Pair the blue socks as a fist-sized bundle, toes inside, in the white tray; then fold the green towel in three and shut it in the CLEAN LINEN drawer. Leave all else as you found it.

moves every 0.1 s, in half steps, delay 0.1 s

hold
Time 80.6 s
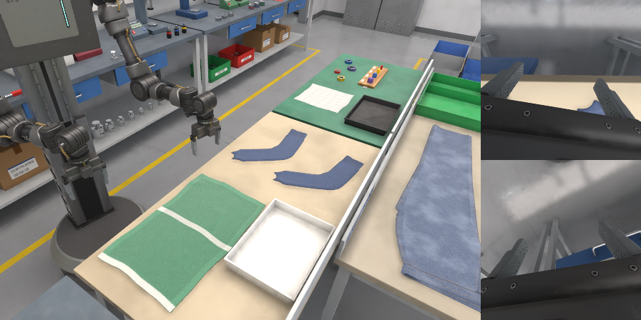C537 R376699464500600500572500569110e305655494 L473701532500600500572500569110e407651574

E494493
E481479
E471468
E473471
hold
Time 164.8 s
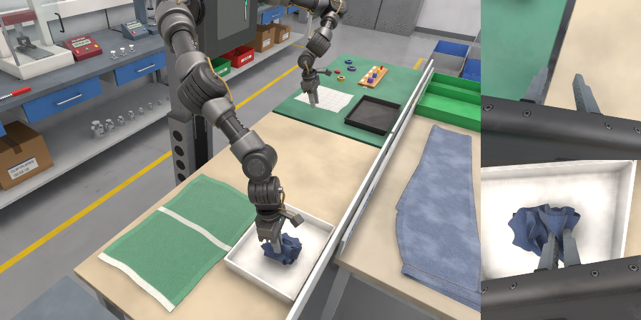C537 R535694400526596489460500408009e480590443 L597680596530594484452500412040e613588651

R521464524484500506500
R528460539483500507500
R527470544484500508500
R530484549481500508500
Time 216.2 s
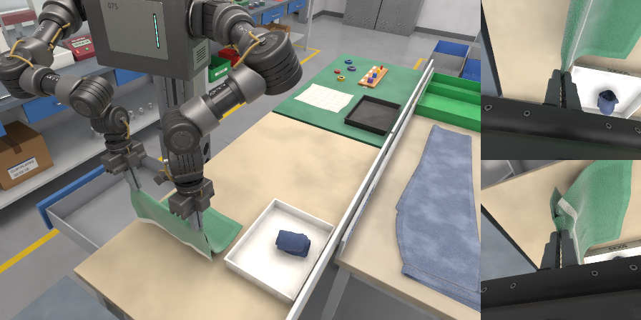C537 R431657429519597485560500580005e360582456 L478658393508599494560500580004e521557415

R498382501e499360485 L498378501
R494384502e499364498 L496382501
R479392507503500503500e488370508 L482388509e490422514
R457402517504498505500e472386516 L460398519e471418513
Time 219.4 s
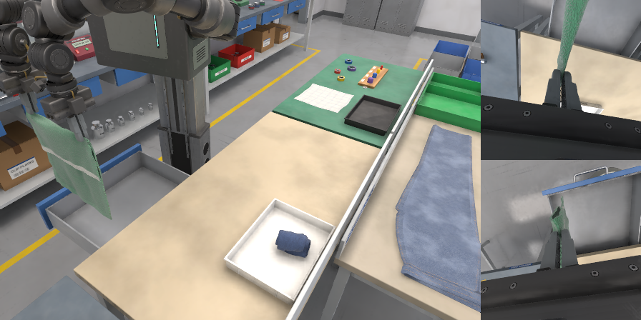C537 R350624469491599506556500583005e307526486 L400625435510599494556500583004e447527429

hold
hold
hold
hold
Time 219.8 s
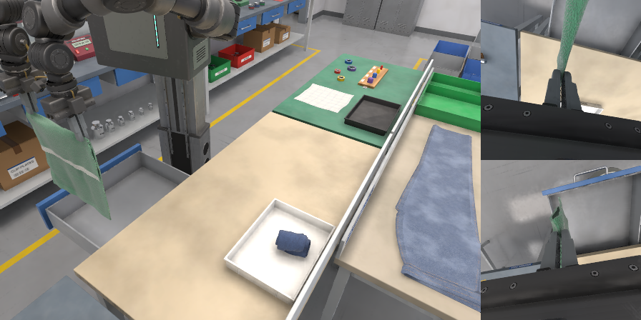C537 R350624469491599506556500583005e307526486 L400624435510599494556500583004e447527429

hold
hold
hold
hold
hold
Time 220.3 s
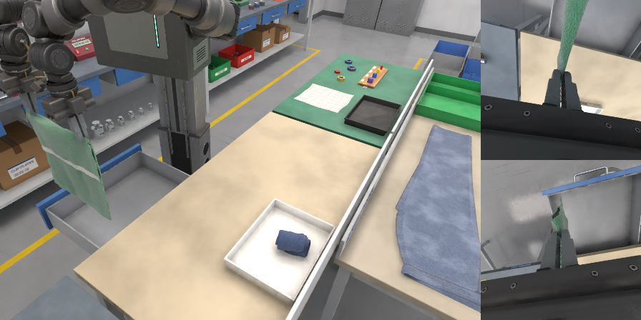C537 R350624469491599506556500583005e307526486 L400624435510599494556500583004e447527429

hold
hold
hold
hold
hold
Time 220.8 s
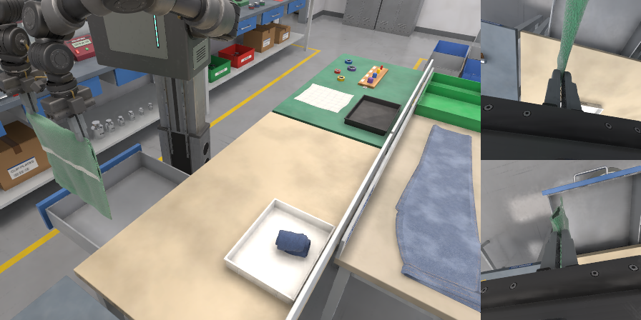C537 R350624469491599506556500583005e307526486 L400625435510599494556500583004e447527429

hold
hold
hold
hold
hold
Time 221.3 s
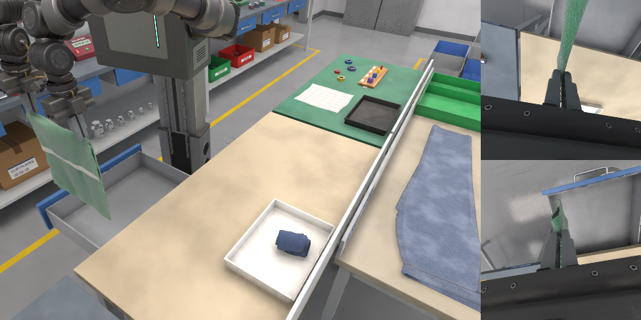C537 R350624469491599506556500583005e307526486 L400625435510599494556500583004e447527429

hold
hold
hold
R509542495 L510542492
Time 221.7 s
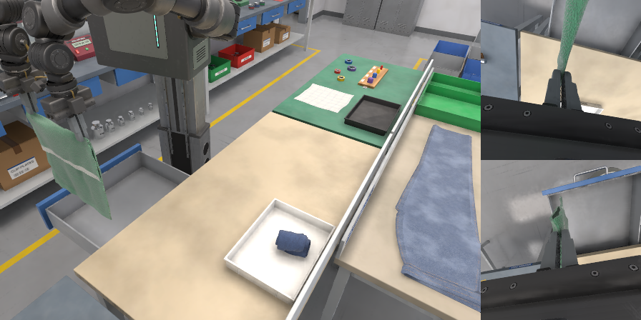C537 R350624469491599506556500583005e307526486 L400625435510599494556500583004e447527429

R516586490 L517584488499500498500
R513612489 L516612486
R505612490 L508612487497500499500
R501612497e509588467 L505612496
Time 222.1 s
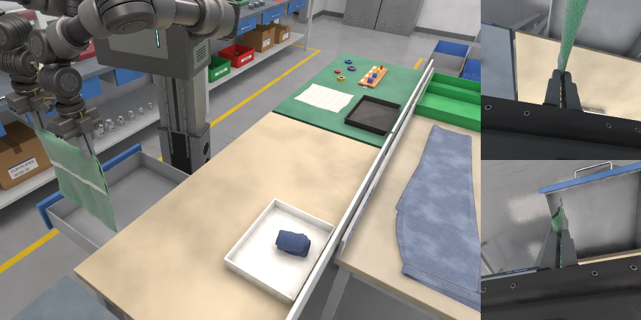C537 R353643467491599507556499583005e309543477 L402644433511599494556499583004e444541425

R504608511 L506608511497500499500
R518596534 L522596532
R535582556 L538582554497500499500
R549564572 L553564570e501566496
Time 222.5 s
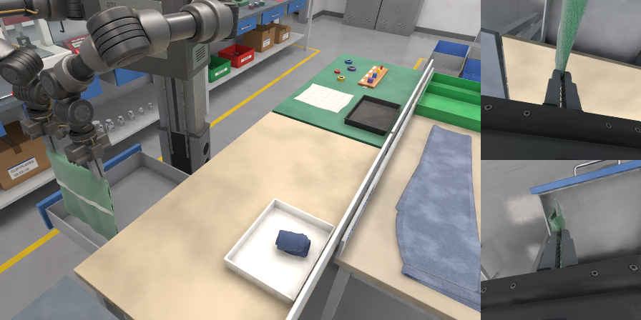C537 R356663472492599506556499583005e312560472 L406663438511599492556500583004e441556424

R557552582 L558554579499500496500e497566497
R556552584 L557552582
R553556583 L552556581
R545566579 L548566576
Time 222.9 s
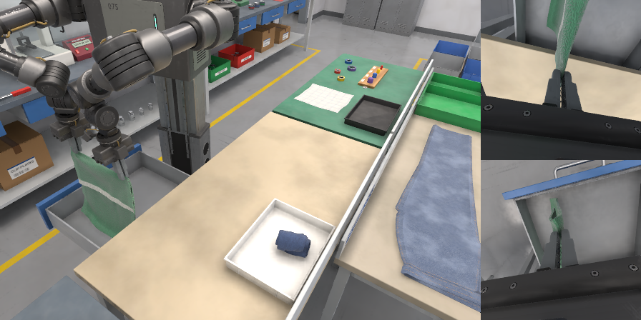C537 R367674489491599506556500583005e324576465 L416675454512599492556500583004e440569425

R541572574 L545572573e490594520
R541578573e574602499 L544578571e500608523
R543580572 L544580571e498606530
R543580572 L544580569
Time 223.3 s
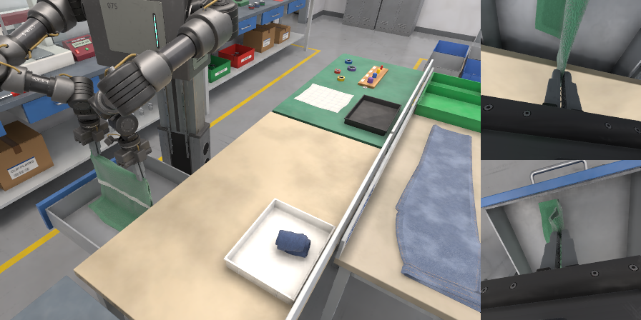C537 R375690503491599506556500583005e337596464 L425690469513599492556499583004e439588429

R540576571 L543576567
R535568564 L537568561e512594538
R525558546 L526560544e522584531
R499556503e465552544 L500556500e528556513
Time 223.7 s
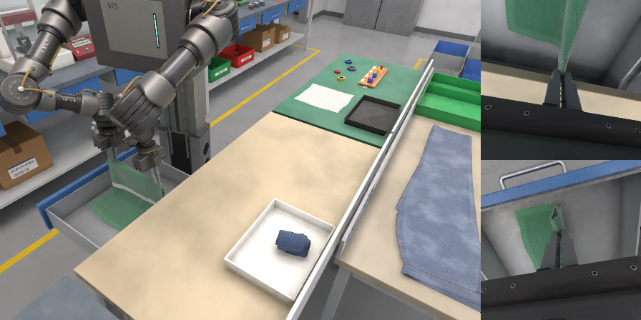C537 R382703515491599506556500583005e346613470 L432704481513599492556500583004e440606436

R471558459e405540561 L473558459e539542501
R451560435e385528571 L453558434e539532497
R445560430e408518563 L451560428e537536504
R448562431e431516556 L454562429e525534510
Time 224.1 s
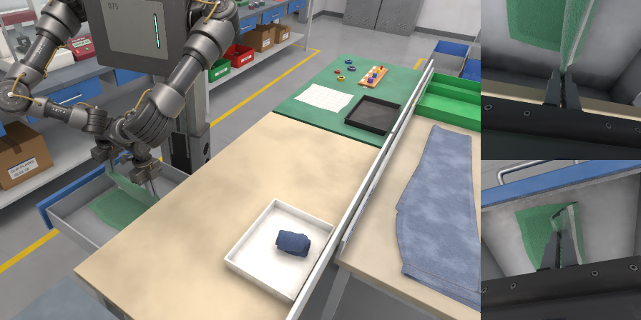C537 R375715505491599507556499583005e328619482 L424715471514599492556499583004e447613436

R451562435498500501500e449516548 L457564433e519540519
R454566438 L459566434e503534527
R455566440 L461566438e495534534
R458566443 L461566439e487536541
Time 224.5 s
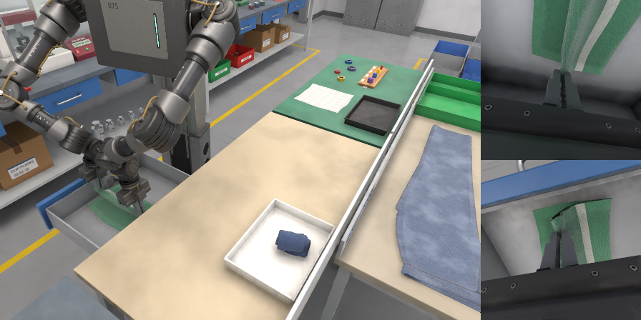C537 R366728492491599506556500583005e322622489 L416729458513599492556499583004e448620441

R461562450 L467562448e478534546
R470550458 L474550456e478528546
R478536469 L482536468e482524540
R488520483 L493522481
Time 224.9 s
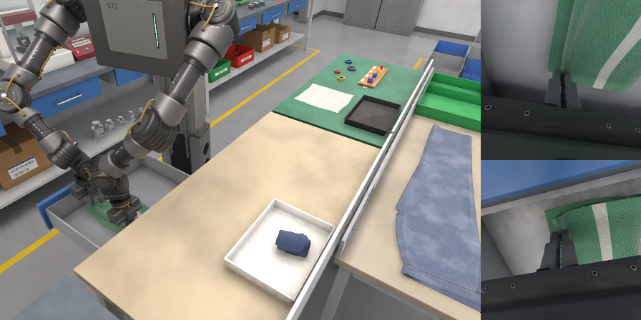C537 R360738484491599506556500583005e323624489 L410738450513599492556499583004e445625449

R494510496500500500510 L499510492498500501510
hold
hold
L500502500
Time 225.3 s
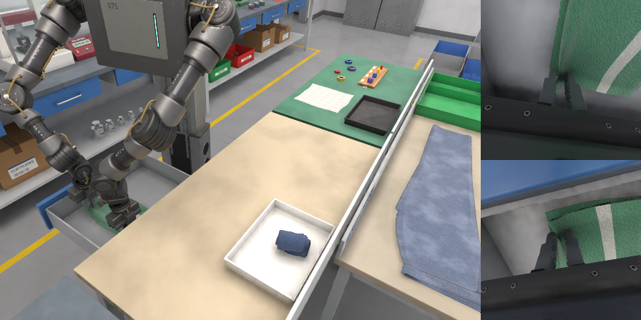C537 R359740483491599506556500583015e324624490 L409740448513599492556500583014e443627452

hold
hold
hold
hold
hold
hold
R500500500
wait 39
R500500500500500500513 L500498500500500500513
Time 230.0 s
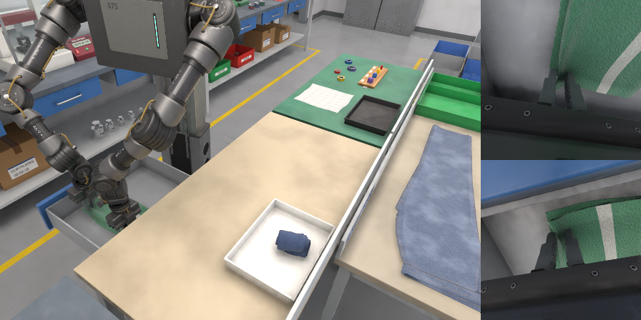C537 R359740483491599506556500583015e324624490 L409740448513599492556500583014e443627452

R496492495 L496492495
R495478493 L495478491
R500444500 L499446498
R508414512 L507414508
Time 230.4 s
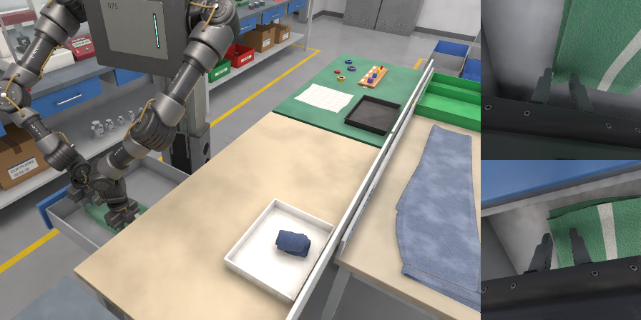C537 R359735482491599506556500583028e321622489 L409735448513599492556500583027e445625448

R513396519497500497500e455446488 L509394514
R509396526493500492500 L512392515
R492412543486500479500 L511392513e510444450
R473432563480500469500 L513392512e497424450
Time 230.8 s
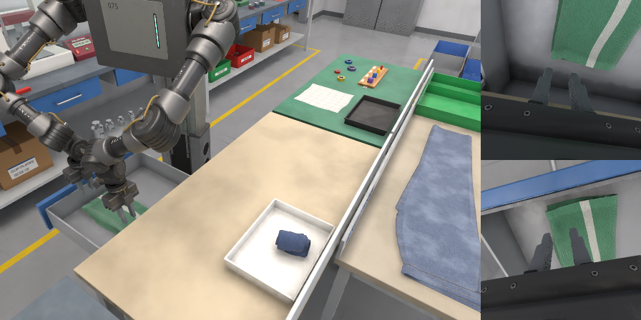C537 R360715487498600501556500583028e308611491 L411714450512599492556500583027e450614435

R455462577478500461500 L524396508e491400446
R445482583475500460500 L543402502e496390446
R438494584473500461500 L568420493e520404448
R440500581471502461500 L589434483e550430450
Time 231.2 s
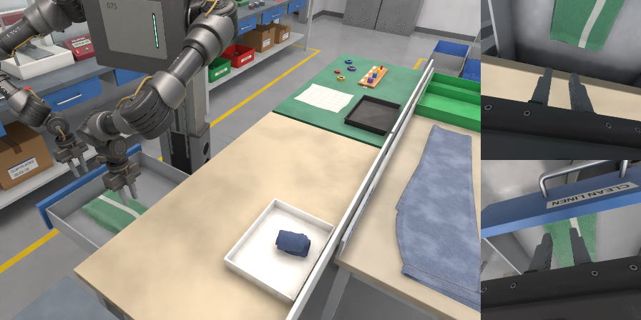C537 R350710504524596485556498583028e284604528 L418694450512599491556501583027e450594424

R450522567471502461500 L603458474e575454454
R465550551471500461500 L605474467e588470460
R488578526473500467500 L604482465e596476466
R506590504480500473500 L597486468e595484475
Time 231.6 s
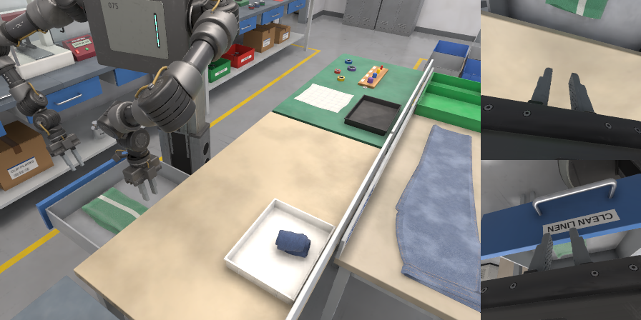C537 R343719514547582468556500583028e282606548 L439687445512599491556500583027e468586415

R513562493488500485500 L561492480
L527498492
R500504500497500499500 L504500501
hold
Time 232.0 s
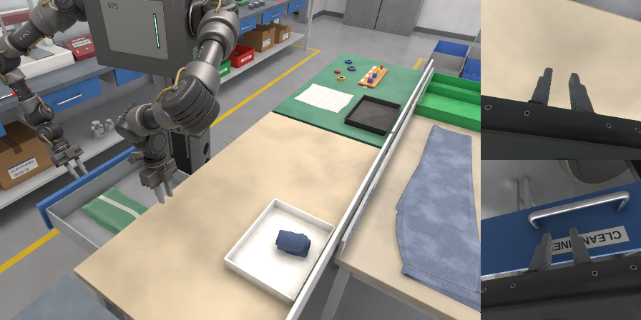C537 R345726513553577464556500583028e287614546 L448686442512599492556500583027e476585413

R499502503500500500500
hold
hold
L504502499
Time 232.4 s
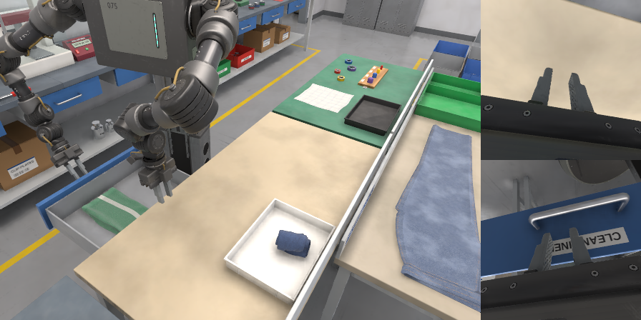C537 R344727513553577464556500583028e287614547 L447686442513599492556500583027e476585413

R500498500 L504504499
hold
hold
hold
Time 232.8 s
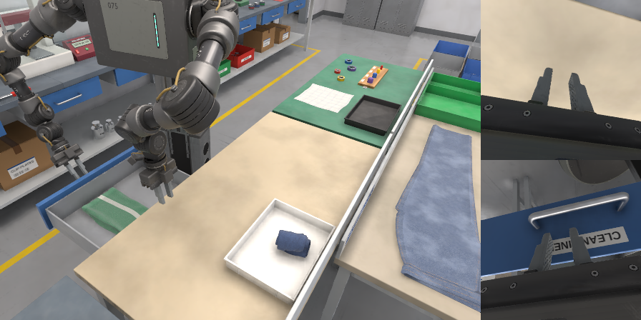C537 R344726513553577464556500583028e287614547 L448687442513599492556500583027e477585413

R513504489 L502498499
R525506481
R532504478
R531500480
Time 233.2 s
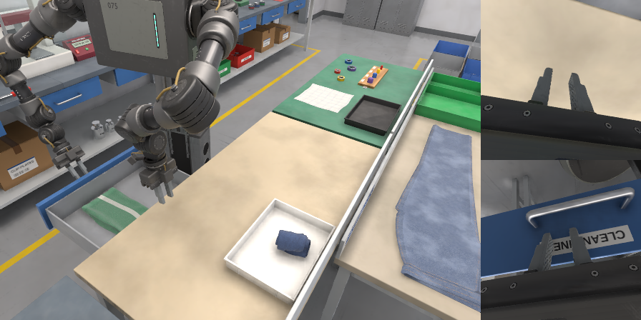C537 R348727510553577464556500583028e288616545 L448686442513599492556500583027e477585413

R532500478
R537500474
R562500459
R582500445
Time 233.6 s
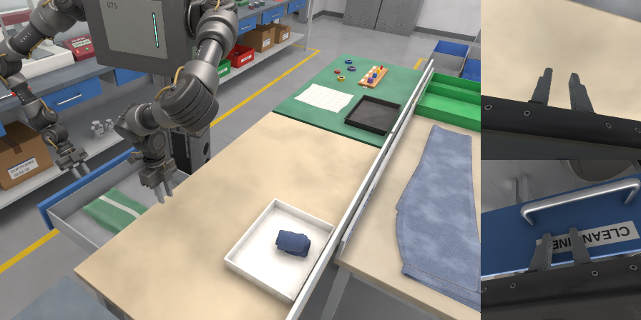C537 R353727507552578464556500583027e290617542 L447686442513599491556500583027e477585413

R597500433e534538447
R606498428e542542438
R609498425e547544436
R609498425e552542439
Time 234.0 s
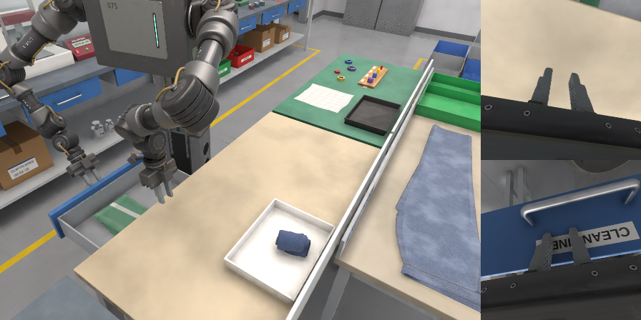C537 R370728496552578465556500583028e296624532 L448686442513599492556500583027e477585413

R608498428e557542439
R608498428e561538440
R610498427e565538439
R610496427e570534439
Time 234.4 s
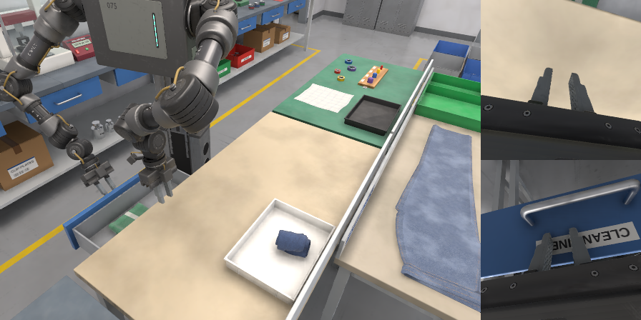C537 R388728483552578465556500583027e307631520 L447686442513599492556500583027e477585413

R608496428e572532440
R608496428e578530440
R606496428e580526444
R608496428e585522446
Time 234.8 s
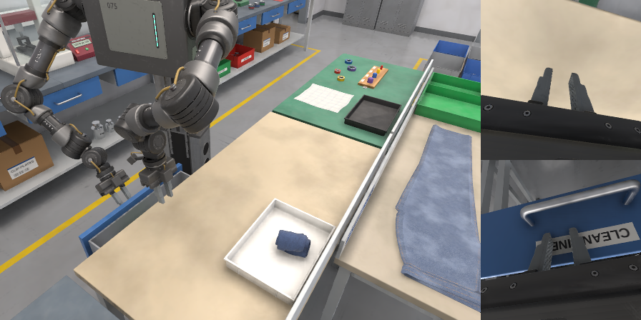C537 R406728471552578465556500583028e321637509 L447686442513599492556500583027e477585413

R608496428e590520449
R605496431e589516451
R591496440
R575494450
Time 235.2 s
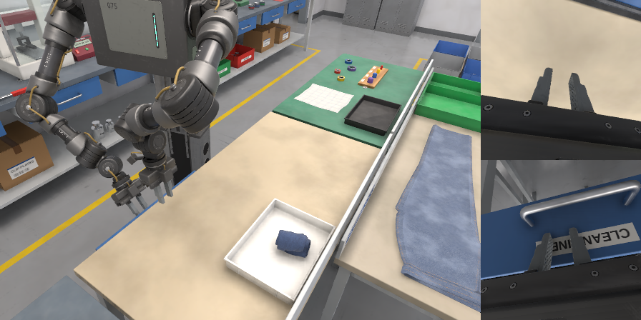C537 R424728459552578465556500583028e337639500 L447686442513599492556500583027e477585413

R557494463
R543494472
R529494481
hold
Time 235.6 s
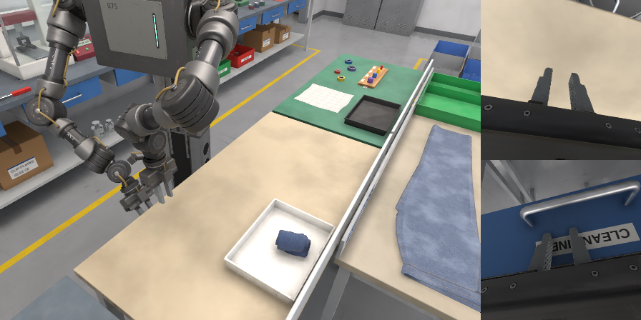C537 R430728455552578465556500583028e343640497 L447686442513599492556500583027e477585413

hold
hold
R499494503 L504502499
R474492518
R446490538e435490525
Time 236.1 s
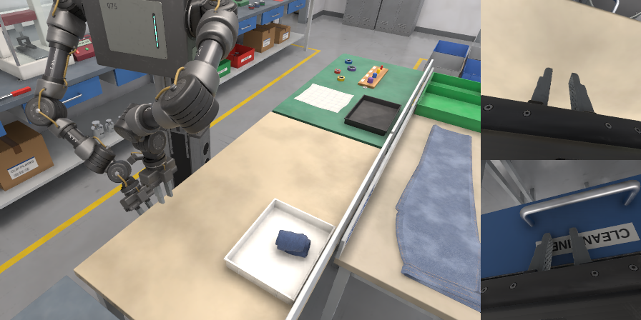C537 R429727456553577464556500583028e340640499 L448686442513599492556500583027e477585413

R426482550e420482531
R418476555e413478535
R419476552e415476541 L496500501
R421476553e417474542
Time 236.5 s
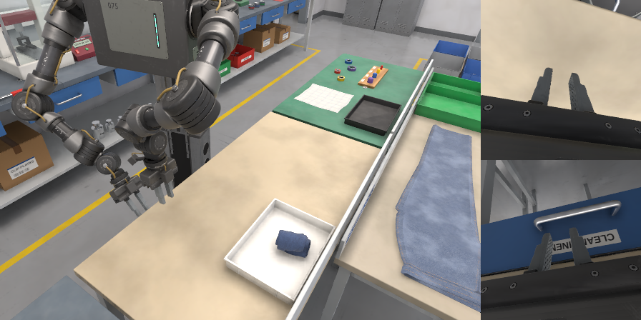C537 R415724466553577464556500583028e323636506 L448686442513599492556500583027e477585413

R430476548e427474541 L502500499
R456486531
hold
hold
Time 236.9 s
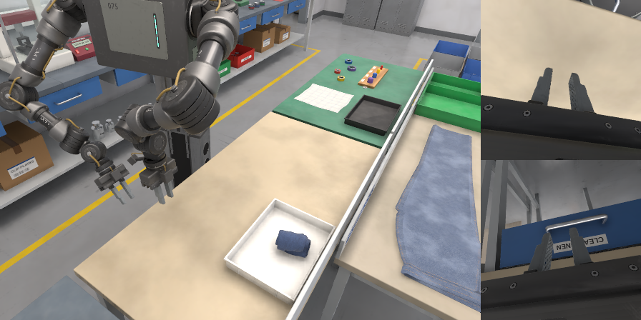C537 R403720473553577464556500583028e313632512 L448686442513599492556500583027e477585413

hold
L502500499
R500500500
hold
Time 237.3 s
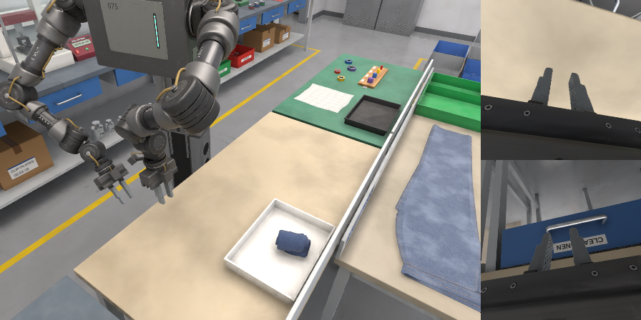C537 R403720473553577464556500583028e313632512 L448687442513599492556500583027e477585413

hold
hold
hold
hold
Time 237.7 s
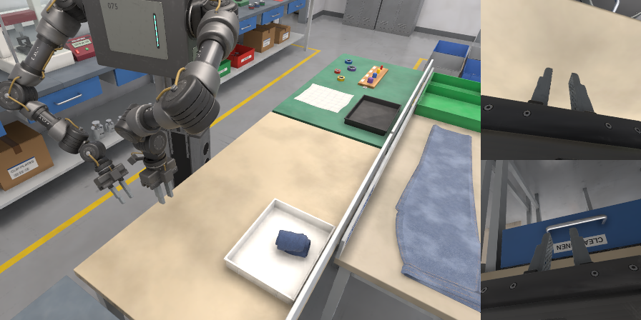C537 R403720473553577464556500583028e313632512 L448686442513599492556500583027e477585413

hold
hold
hold
hold
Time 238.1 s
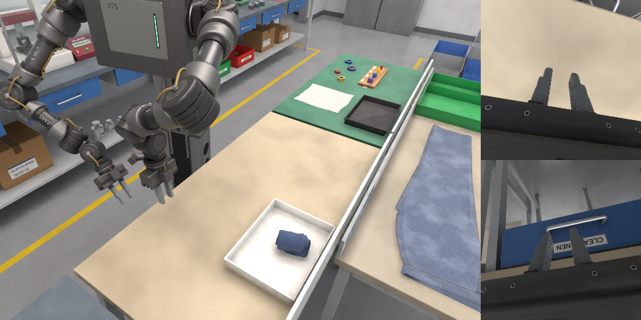C537 R403720473553577464556500583028e313632512 L448686442513599492556500583027e477585413

hold
hold
hold
hold
